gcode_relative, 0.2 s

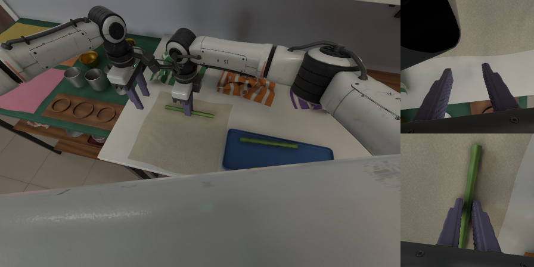R 511 -3 808, 0 0 -100, 94 -33 0, 16. L 548 159 844, 0 0 -100, -95 31 0, 50. Base. Head -6 62. Camera 134 -7 1326, 47 -5 -88, -10 -99 0

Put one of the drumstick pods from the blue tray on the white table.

T1 G91 G1 X0.0 Y0.0 Z0.0 A0.0 B0.0 C0.0 S24.3
